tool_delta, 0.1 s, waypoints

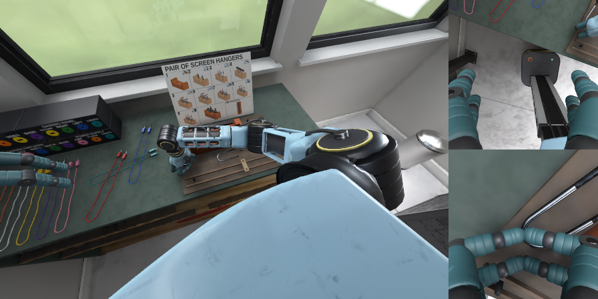R -173 625 290, 5 100 -2, 49 0 87, 0, tips 19 -6 108, 19 7 109, -19 5 108, -19 -6 108. L -342 251 62, 0 100 0, 81 0 59, 112, tips 19 66 131, 19 -66 131, -19 -66 131, -19 66 131. Base. Head -36 58. Camera 630, 0 85 52, 100 0 0

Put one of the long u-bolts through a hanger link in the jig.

R497502446500500500500t500510493i500484485m500487488r500513488 L499501499500500500500 B500500500 E501500
